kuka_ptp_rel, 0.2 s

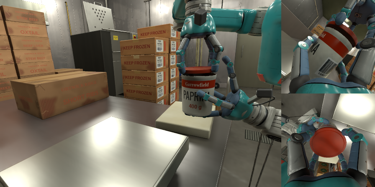R joints 89 36 -66 92 -83 96 -32, 445 -77 284, -3 2 -100, 28 -96 -3, 88, tips 0 -51 123, 51 0 123, 0 50 123, -50 0 123. L joints 8 -2 -49 94 -122 -27 -62, 435 -70 220, 80 -43 42, -38 19 91, 126, tips 0 97 106, 46 0 126, 0 -75 122, -45 0 126. Torso joints 575. Camera 677 294 326, -19 -95 -25, -98 21 -5

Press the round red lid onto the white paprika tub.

R: PTP_REL {A1 -1.04, A2 0.04, A3 0.38, A4 -0.99, A5 0.74, A6 -0.57, A7 -1.27}
R: GRIP(73.4)
L: PTP_REL {A1 -0.11, A2 0.12, A3 -0.02, A4 0.22, A5 0.00, A6 0.01, A7 0.01}
